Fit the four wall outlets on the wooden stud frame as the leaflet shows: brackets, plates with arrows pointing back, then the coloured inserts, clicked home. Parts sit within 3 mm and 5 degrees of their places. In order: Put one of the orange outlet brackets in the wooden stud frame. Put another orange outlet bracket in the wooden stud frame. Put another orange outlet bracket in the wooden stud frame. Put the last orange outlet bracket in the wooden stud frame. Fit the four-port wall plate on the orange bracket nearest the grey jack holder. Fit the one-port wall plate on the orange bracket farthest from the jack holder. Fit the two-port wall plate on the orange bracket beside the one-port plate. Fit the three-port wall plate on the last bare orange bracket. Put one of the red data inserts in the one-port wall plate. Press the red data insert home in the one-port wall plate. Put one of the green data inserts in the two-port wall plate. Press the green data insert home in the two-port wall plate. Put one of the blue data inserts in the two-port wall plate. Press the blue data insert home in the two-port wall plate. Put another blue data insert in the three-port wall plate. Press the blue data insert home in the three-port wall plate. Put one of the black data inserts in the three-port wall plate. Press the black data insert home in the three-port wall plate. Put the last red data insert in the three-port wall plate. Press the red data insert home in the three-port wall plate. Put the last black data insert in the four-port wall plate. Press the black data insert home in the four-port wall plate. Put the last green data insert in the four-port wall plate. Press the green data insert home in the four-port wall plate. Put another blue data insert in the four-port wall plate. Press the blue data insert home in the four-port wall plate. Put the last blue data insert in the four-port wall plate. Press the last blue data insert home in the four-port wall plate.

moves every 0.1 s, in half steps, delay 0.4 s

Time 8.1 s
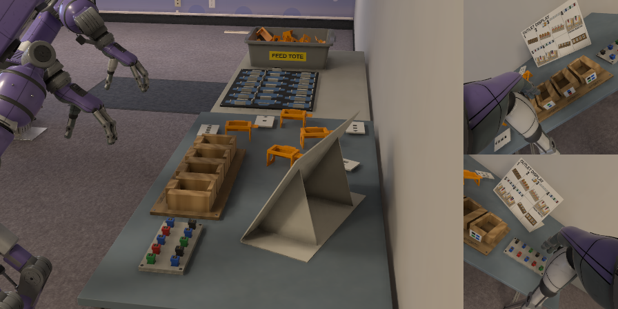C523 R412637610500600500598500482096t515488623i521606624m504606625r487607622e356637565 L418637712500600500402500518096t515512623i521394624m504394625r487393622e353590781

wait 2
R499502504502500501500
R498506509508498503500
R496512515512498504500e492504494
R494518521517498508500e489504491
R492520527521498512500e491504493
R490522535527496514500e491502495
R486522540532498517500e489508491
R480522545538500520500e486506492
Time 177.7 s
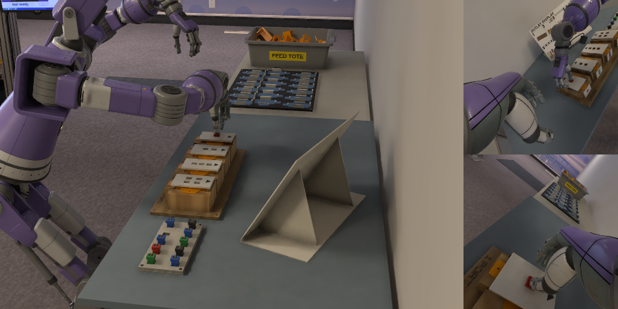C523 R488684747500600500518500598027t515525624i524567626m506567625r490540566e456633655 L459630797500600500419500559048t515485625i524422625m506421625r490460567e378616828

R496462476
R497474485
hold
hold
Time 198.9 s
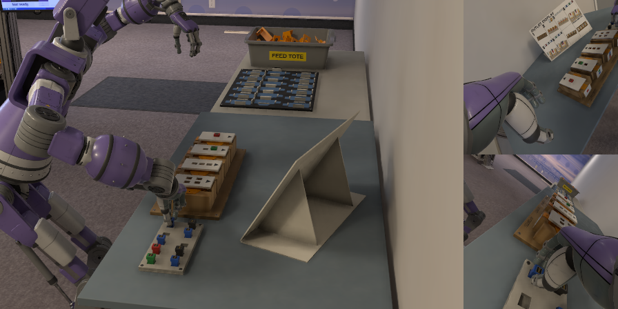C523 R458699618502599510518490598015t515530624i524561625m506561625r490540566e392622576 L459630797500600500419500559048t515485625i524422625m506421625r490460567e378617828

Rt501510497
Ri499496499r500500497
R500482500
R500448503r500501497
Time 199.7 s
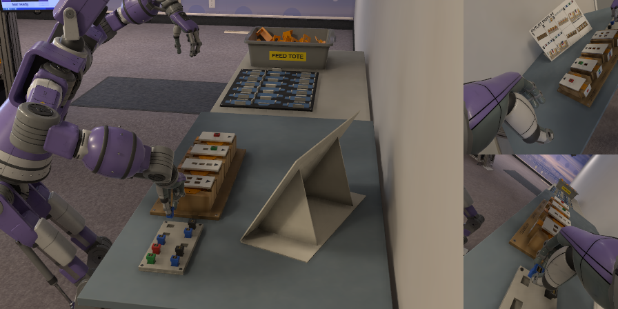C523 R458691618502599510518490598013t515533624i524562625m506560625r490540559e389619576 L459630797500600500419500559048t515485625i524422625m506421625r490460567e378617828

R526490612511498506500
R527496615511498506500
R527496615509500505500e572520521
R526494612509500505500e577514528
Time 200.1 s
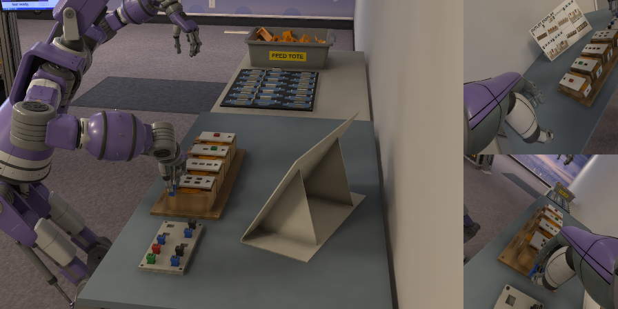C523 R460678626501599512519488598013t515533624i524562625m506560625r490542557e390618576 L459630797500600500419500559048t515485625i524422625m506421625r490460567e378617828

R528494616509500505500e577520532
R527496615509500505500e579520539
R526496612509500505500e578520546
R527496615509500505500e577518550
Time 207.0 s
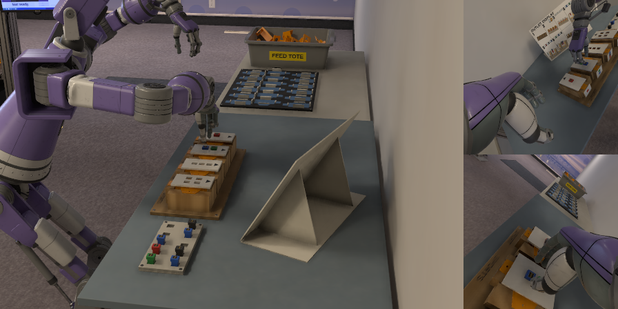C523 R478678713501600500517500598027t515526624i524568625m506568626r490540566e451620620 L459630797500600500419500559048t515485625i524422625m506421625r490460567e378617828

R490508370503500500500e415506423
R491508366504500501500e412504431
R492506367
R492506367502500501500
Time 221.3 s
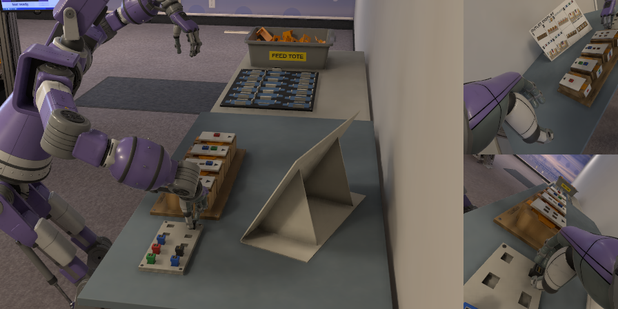C523 R473701615502599510517489598023t515528624i524567625m506567625r490541566e405625580 L459630797500600500419500559048t515485625i524422625m506421625r490460567e378617828

Rt500502501m500495500
Rt500503500i501496500m500495500
R500496500t500499500i500499500m500498500
R500486500t500504498i500499499m500499499
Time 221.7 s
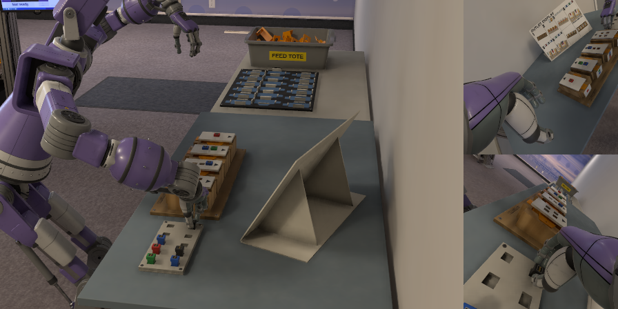C523 R473701615502599510517489598019t515531624i523565625m506566625r490541565e405625580 L459630797500600500419500559048t515485625i524422625m506421625r490460567e378616828

R500470500t501509497i499497499m500497498r500500498
R500456500t501513497i499496499m500496498r500500497
R500458500t501511497i499495499
R500476500i499494498m499495498r500500497
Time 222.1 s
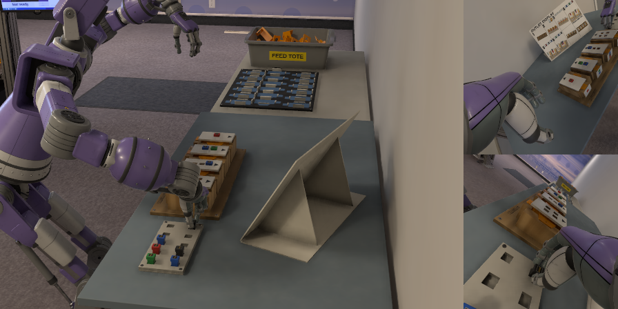C523 R473700615502599510517489598015t515532625i524561626m506562626r490541566e405625580 L459630797500600500419500559048t515485625i524422625m506421625r490460567e378616828

Rr500500497
R500500500
Rm500495498r500501497
R499482502
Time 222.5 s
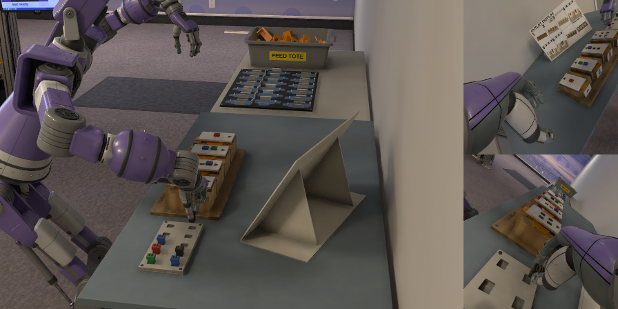C523 R473693615502599510517490598013t515534624i524562625m507562625r490541563e403623579 L459630797500600500419500559048t515485625i524422625m506421625r490460567e378616828

R500452503
R502430514502500501500r500501498
R504428537503500502500
R505444565506500505500
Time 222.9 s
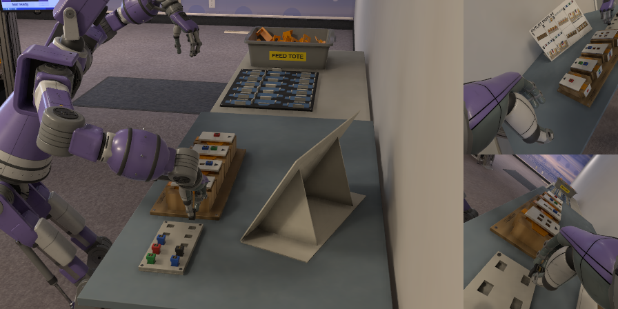C523 R473692615502599510517489598013t515534624i523561625m506561625r490541560e403623579 L459630797500600500419500559048t515485625i524422625m506421625r490460567e378617828

R508468590509500507500
R510486607513500510500t500510497r500501499
R509494609513500510500e543504516
R509494611512500507500e548502520
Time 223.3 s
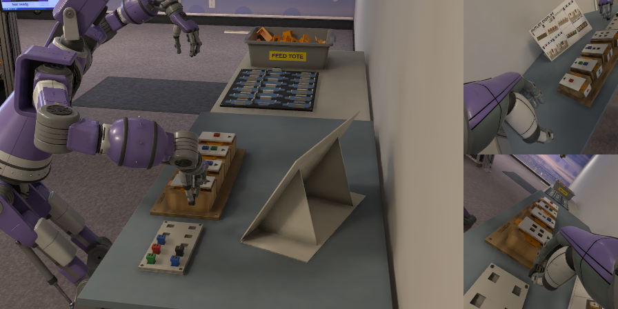C523 R473680619501599511517489598013t515534624i523561625m506561625r490542557e401621578 L459630797500600500419500559048t515485625i524422625m506421625r490460567e378616828

R508494610512500507500e547504521
R508496610512500507500e553506526
R509496609512500507500
R509494609512500507500
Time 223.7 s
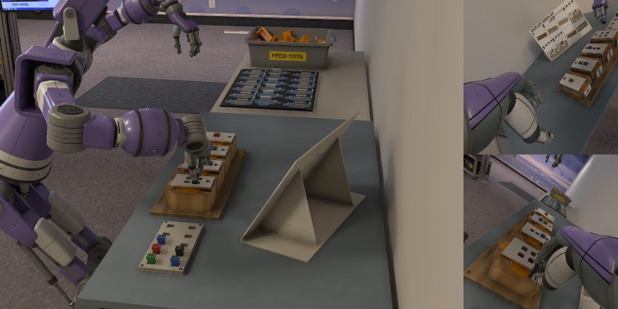C523 R475676639495598518518483597013t515534624i523561625m506561625r490543556e408622581 L459630797500600500419500559048t515485625i524422625m506421625r490460567e378616828

R508494613514502508500
R507508595512502507500
R505534562e535518530
R502540530503500502500
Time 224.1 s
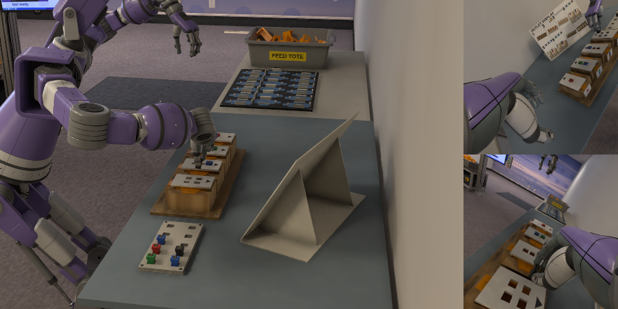C523 R476675662490596526519476595013t515534624i523561625m506561625r490543556e419622586 L459630797500600500419500559048t515485625i524422625m506421625r490460567e378617828

R500524510
hold
hold
R501500498501500498500
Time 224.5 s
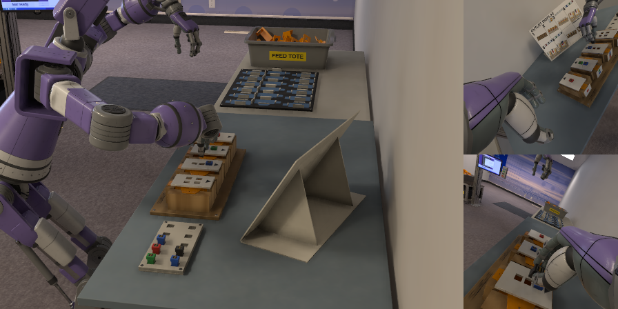C523 R478677681485593533521470593013t515534624i523561625m506561625r490543556e429626594 L459630797500600500419500559048t515485625i524422625m506421625r490460567e378616828

hold
hold
hold
R498506499
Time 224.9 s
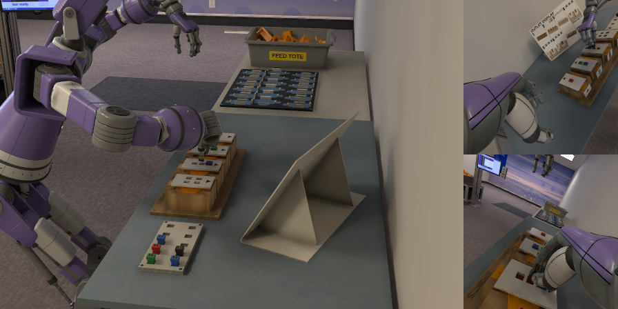C523 R478680682485593534521470593013t515534624i523561625m506561625r490543556e430627595 L459630797500600500419500559048t515485625i524422625m506421625r490460567e378616828

R497512498503502500500
R498512499
R500508500503500500500
R502504497
R504504495
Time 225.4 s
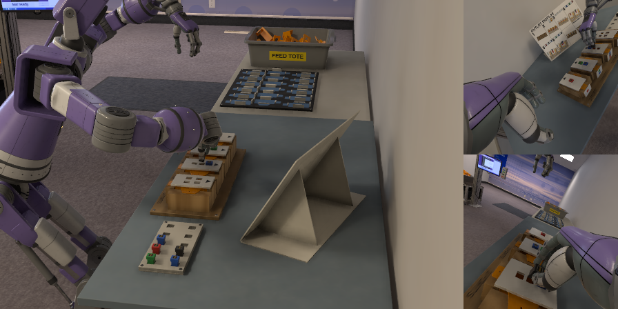C523 R478681682485593534521469593013t515534624i523561625m506561625r490543556e430628594 L459630797500600500419500559048t515485625i524422625m506421625r490460567e378616828

R504502495
R501502498498500499500
R498504503491500493500
R494504508480500487500
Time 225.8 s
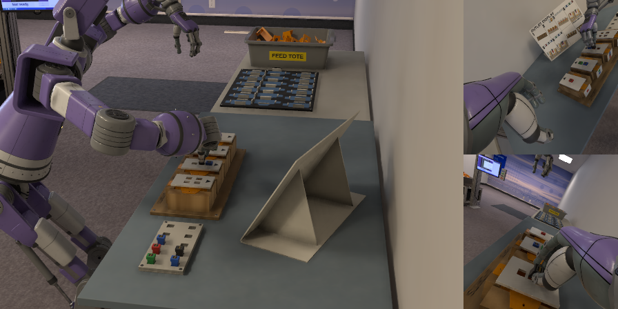C523 R478682682486592536521467592013t515534624i523561625m506561625r490543556e429629594 L459630797500600500419500559048t515485625i524422625m506421625r490460567e378616828

R493504509475500483500
R494504511474500482500
R494508511478500483500
R494510508483500486500e511470506
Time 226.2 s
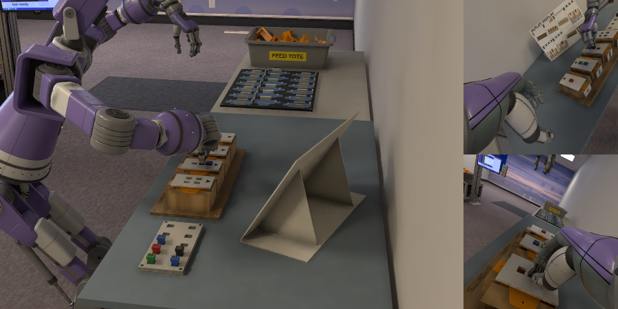C523 R478683682488594532520471593013t515534624i523561625m506561625r490543556e429629594 L459630797500600500419500559048t515485625i524422625m506421625r490460567e378616828

R496506505489500491500e509482507
hold
hold
hold
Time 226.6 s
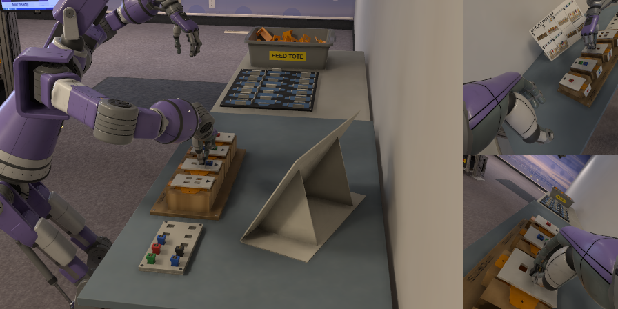C523 R477684683500599516518484597013t515533624i523561625m506561625r490543556e431623595 L459630797500600500419500559048t515485625i524422625m506421625r490460567e378616828

Rt501508498i500496499m500496499
Rt500503500i500499500m500499500
Rt500499500i500501500m500501500
Rt500499500i500501500m500501500
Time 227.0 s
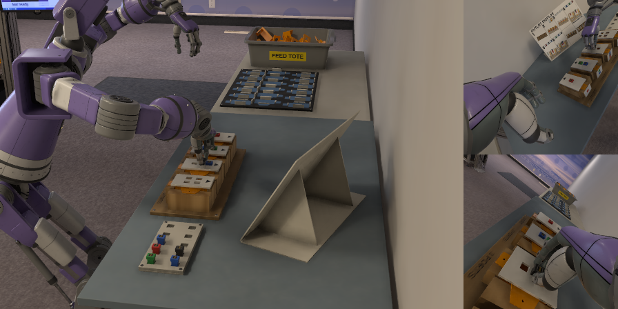C523 R477685683502599512517487598013t515533624i523561625m506561625r490543556e432621596 L459630797500600500419500559048t515485625i524422625m506421625r490460567e378616828

Rt500498500i500502500m500502500
Rt500498500i500503500m500503500
Rt500495500i500505500m500505500r500499501
Rr500499505
Rm500502500r500499505
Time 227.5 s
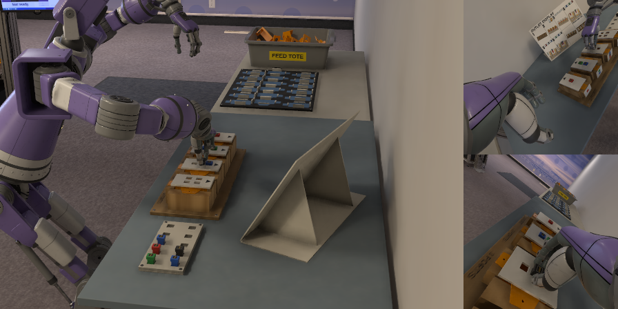C523 R477685683502599512517487598016t515531624i524562625m506563625r490543556e432621596 L459630797500600500419500559048t515485625i524422625m506421625r490460567e378616828

Rr500499505
R499498502499500502500r500499505
R500486503486500505500r500499504
R501474508475500506500r500499503
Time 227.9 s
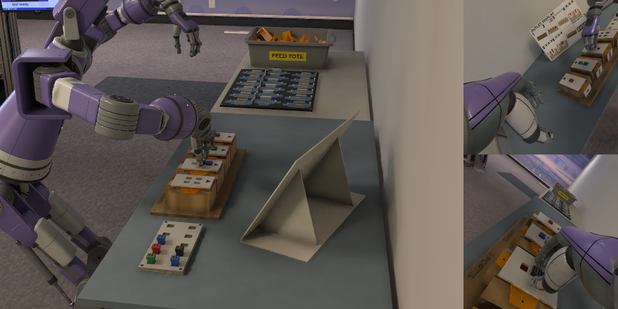C523 R477685683502599512517487598025t514527624i524567625m506568625r490542559e432621596 L459630797500600500419500559048t515485625i524422625m506421625r490460567e378616828

R504476524479500504500
R504492537492500501500
R505506529e521492524
R503514512
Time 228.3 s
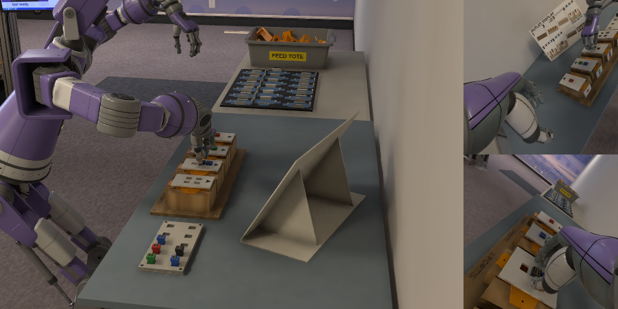C523 R477683683500600507517493598026t514526624i524567625m506568625r490541565e433620597 L459630797500600500419500559048t515485625i524422625m506421625r490460567e378616828

R502514501
R498516499
R500512500
R500512500
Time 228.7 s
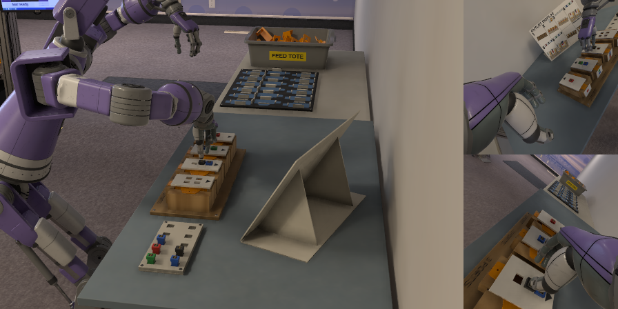C523 R477682689499600500517500598026t514526624i524567625m506568625r490540565e439615603 L459630797500600500419500559048t515485625i524422625m506421625r490460567e378616828

hold
Rt500499500
hold
hold
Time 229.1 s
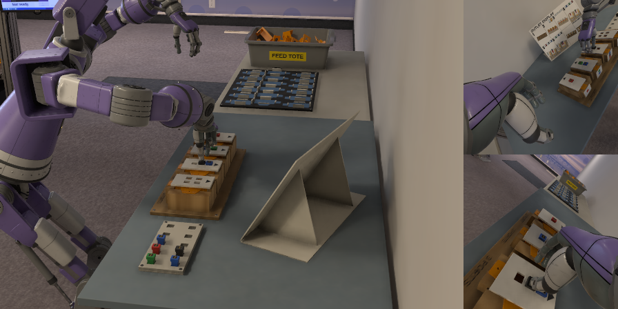C523 R477684689500600500518500598026t515526624i524567625m506568625r490540566e440616603 L459630797500600500419500559048t515485625i524422625m506421625r490460567e378616828

R497498488
R496484479
R497470475
R496466476
R497476485
hold
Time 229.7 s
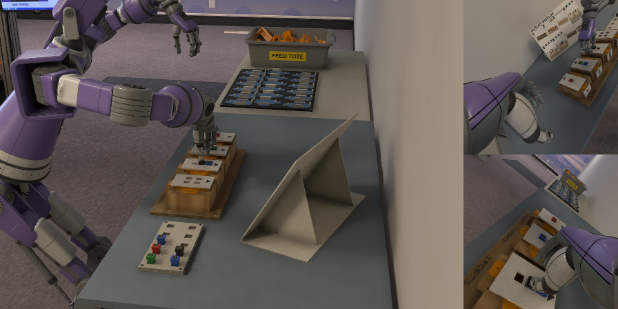C523 R477684688499600499517501598026t515526624i524567625m506568625r490540566e439616603 L459630797500600500419500559048t515485625i524422625m506421625r490460567e378616828

hold
hold
R489504453
R477506406503500500500e431508439
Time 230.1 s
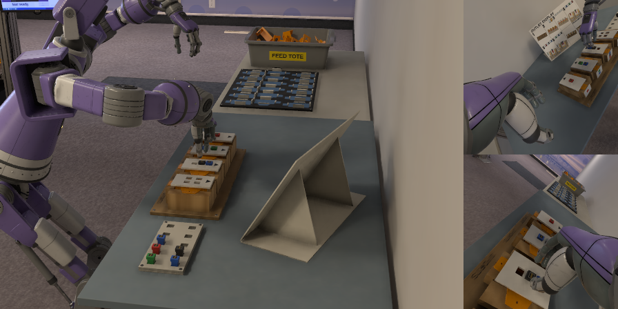C523 R476678684500600500517500598027t515525624i524567625m506568625r490540566e436614599 L459630797500600500419500559048t515485625i524422625m506421625r490460567e378616828

R471508378
R470508380504500498500
R470510383503500500500
R472510384503500500500
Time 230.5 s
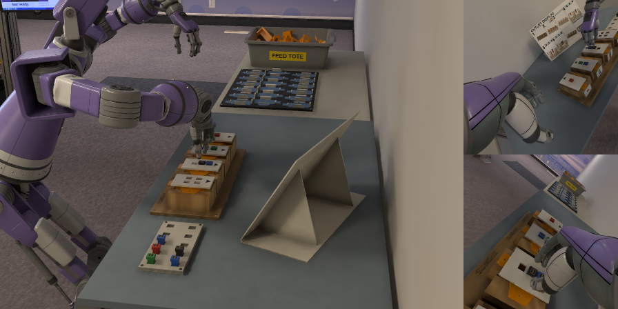C523 R475679678500600500518500598027t515525624i524568625m506568625r490540566e434615597 L459630797500600500419500559048t515485625i524422625m506421625r490460567e378616828

R472510384
R471510381502500501500
R471508381504500501500
R472510384
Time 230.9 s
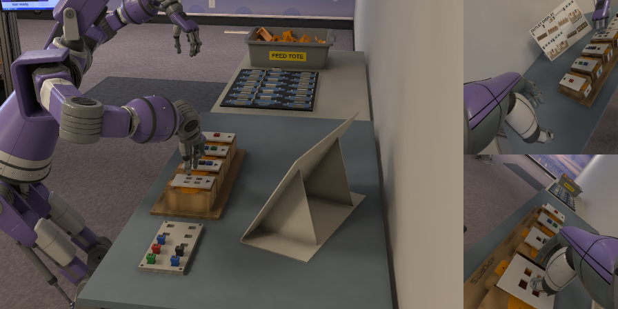C523 R469680654501600503518497598027t515525624i524568625m506568625r490540566e414618583 L459630797500600500419500559048t515485625i524422625m506421625r490460567e378617828

R473510382503500500500
R472510384
R471510381502498501500
R472510384503498500500
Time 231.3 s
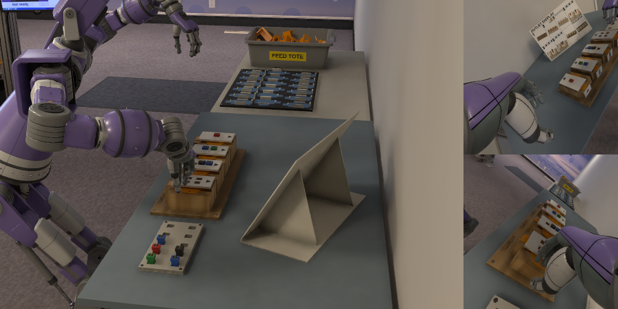C523 R463682630501600506518494598027t515525624i524568625m506568625r490540566e397620577 L459630797500600500419500559048t515485625i524422625m506421625r490460567e378617828

R473508382503500500500
R474512388
R479526410502500501500
R488540445
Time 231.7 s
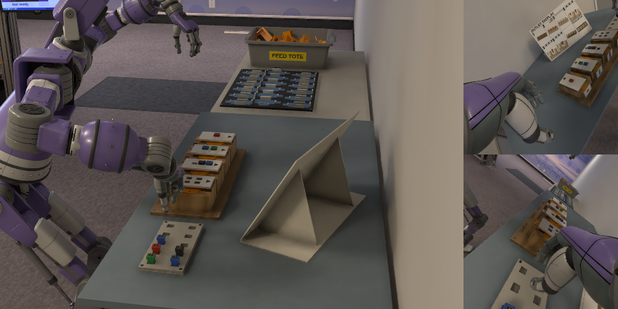C523 R457684606501600508517492598027t515525624i524568625m506568625r490540566e386619576 L459630797500600500419500559048t515485625i524422625m506421625r490460567e378617828

R495532473
hold
R500502500
hold
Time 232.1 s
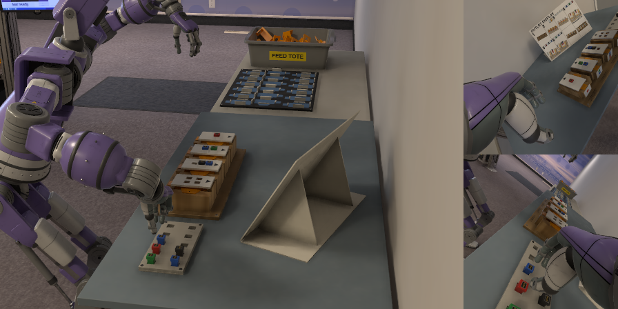C523 R452688586502599511517489598027t515525624i524568625m506568625r490540566e385619575 L459630797500600500419500559048t515485625i524422625m506421625r490460567e378617828

R500502500
R502518504
R502536507
R502544507
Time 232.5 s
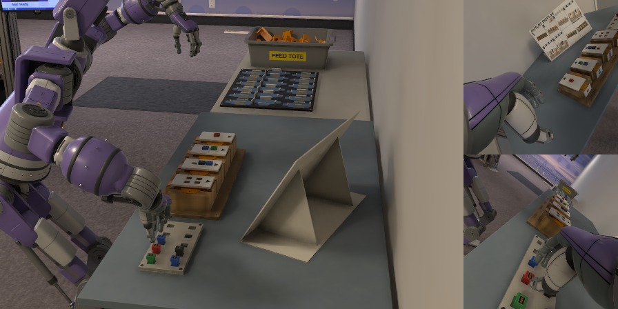C523 R452691583502599510517490598027t515525624i524568625m506568625r490540566e387620576 L459630797500600500419500559048t515485625i524422625m506421625r490460567e378617828

R502540504t500502500i500498500m500498500
R500530503t501504500i500499500
R500518503t500502500i500499500
Rt500503500i500499500m500498500
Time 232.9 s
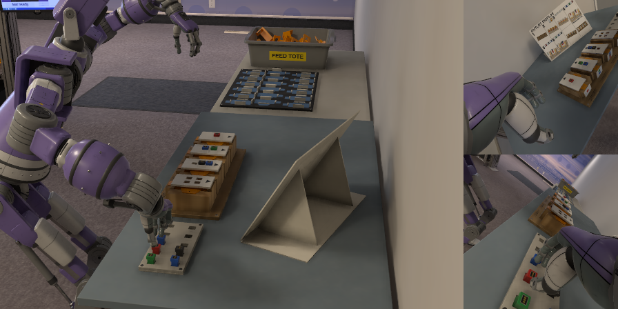C523 R452695584501599510517490598027t515525624i524568625m506568625r490540566e388620576 L459630797500600500419500559048t515485625i524422625m506421625r490460567e378617828

Rt500499500m499500500
Rt500499500m500501500
Rt500504500i500495500m500495500
Rm500495500
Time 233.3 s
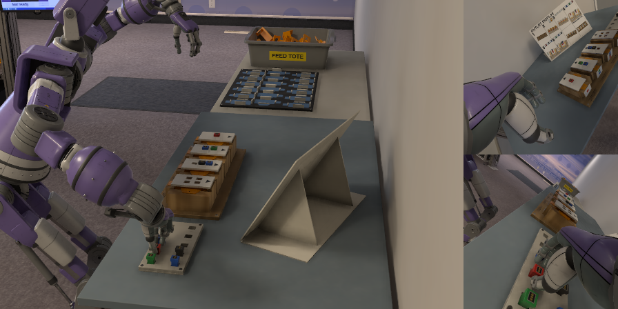C523 R452701585502599510517490598023t515528624i524566625m506566625r490540566e391621576 L459630797500600500419500559048t515485625i524422625m506421625r490460567e378617828

Ri500495500m500495500
Ri500495500m500495500
R500496500i500499500m500499500
R500486500t500507498i499498499m500498498r500500499
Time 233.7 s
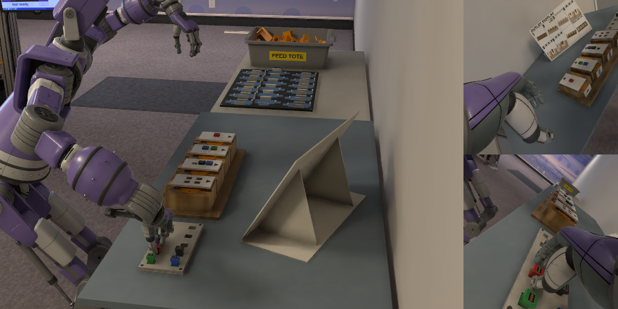C523 R452701585502599510517490598018t515530624i524563625m506563625r490540566e391621576 L459630797500600500419500559048t515485625i524422625m506421625r490460567e378617828

R500472500t501512496i499497498m500497497r500500497
R500454500t501512496i499496498m500495497
R498458499t501511497i499495498m500495498r500500497
R500476500r500500497
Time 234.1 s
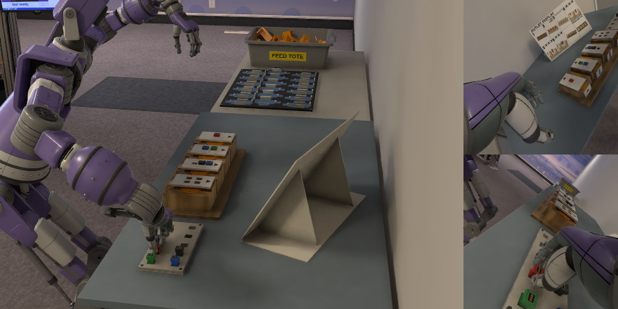C523 R452700585502599510517490598015t515530625i524560626m506560626r490540566e391621576 L459630797500600500419500559048t515485625i524422625m506421625r490460567e378617828

R500494500
Rr500500497
hold
R501482506r500501497
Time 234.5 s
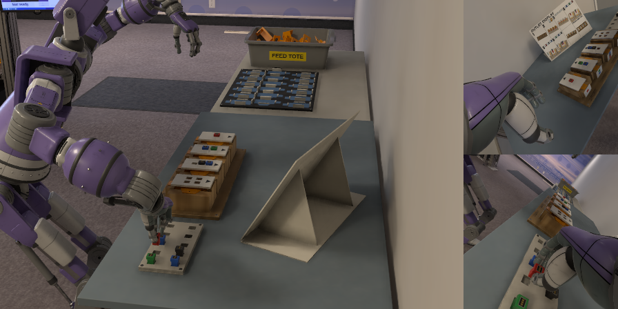C523 R452693585502599510517490598013t515533624i523561625m506561625r490540562e387620576 L459630797500600500419500559048t515485625i524422625m506421625r490460567e378617828

R503450512
R507440536503502502500
R514454572506500505500r500501499
R521476603508500506500
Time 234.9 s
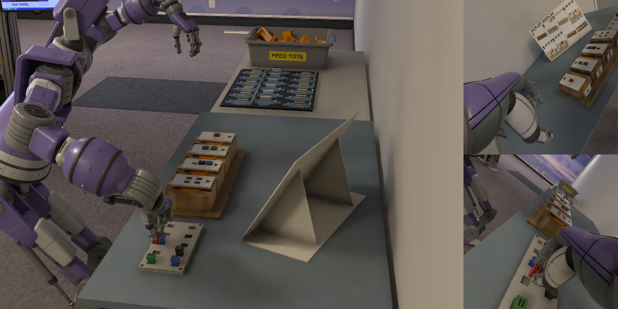C523 R452692585501599510517490598013t515533624i523561625m506561625r490541559e387620576 L459630797500600500419500559048t515485625i524422625m506421625r490460567e378617828

R524486613509500505500
R522488614509500505500
R522488614509500505500
R524490613509500505500
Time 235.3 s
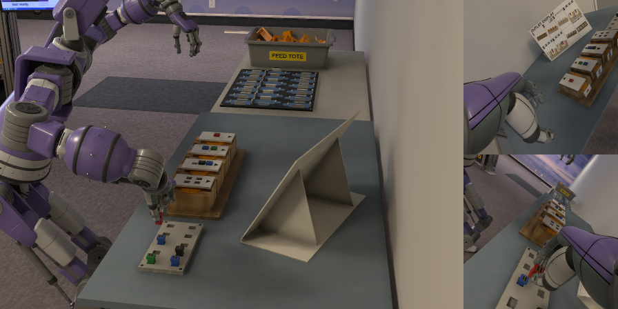C523 R454682595500599512517488598013t515533624i523561625m506561625r490542557e385619575 L459630797500600500419500559048t515485625i524422625m506421625r490460567e378617828

R524490613511500506500
R524490615511500506500
R522490611508500506500e557504512
R524490613509500505500e559502516
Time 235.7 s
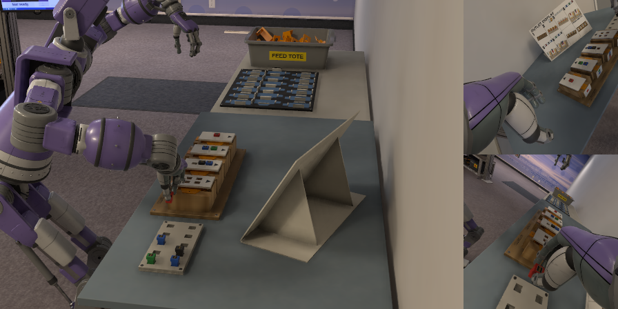C523 R459680619496598518518483597013t515533624i523561625m506561625r490542556e389619576 L459630797500600500419500559048t515485625i524422625m506421625r490460567e378617828

R524488613509502505500e567500522
R522490611509502505500e564506525
R524488613509500505500e572504531
R522490611509500505500e573508537
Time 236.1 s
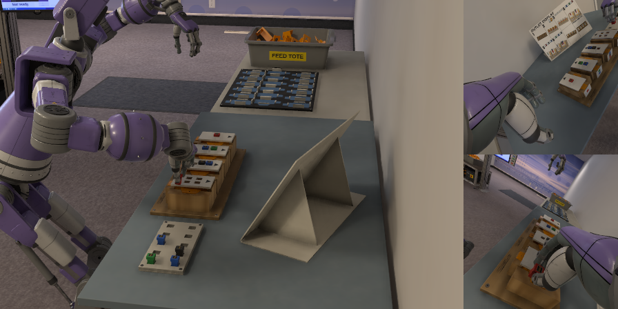C523 R464678642492597523519479596013t515533624i523561625m506561625r490542556e399621578 L459630797500600500419500559048t515485625i524422625m506421625r490460567e378617828

R524490613509500505500e574510542
R520502597508500503500e565512543
R514532567506502502500e547518534
R507540531
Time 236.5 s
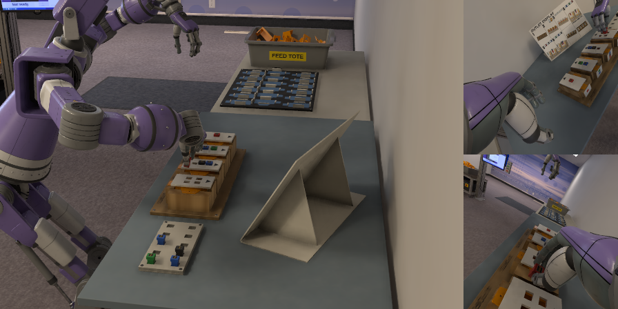C523 R468676665488595529520474594013t515533624i523561625m506561625r490542556e414621583 L459630797500600500419500559048t515485625i524422625m506421625r490460567e378616828

R501526511
R502506501500500500500
R500500500
hold
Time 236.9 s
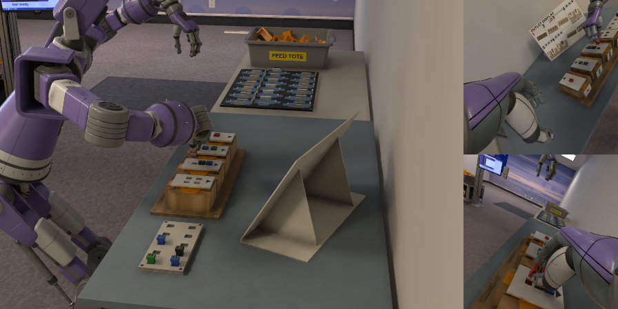C523 R472678683485593533521470593013t515533624i523561625m506561625r490542556e427623591 L459630797500600500419500559048t515485625i524422625m506421625r490460567e378616828

R500502500503498500500
R500508497503494500500
R500512497503494500500
R500512500
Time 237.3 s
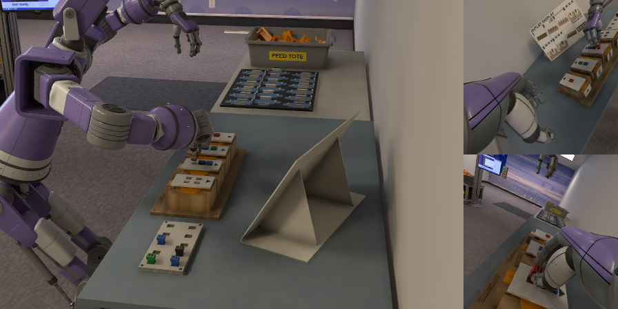C523 R472680683485593533521470593013t515533624i523561625m506561625r490542556e428625592 L459630797500600500419500559048t515485625i524422625m506421625r490460567e378617828

R501508498
R502504497
R504502495
hold
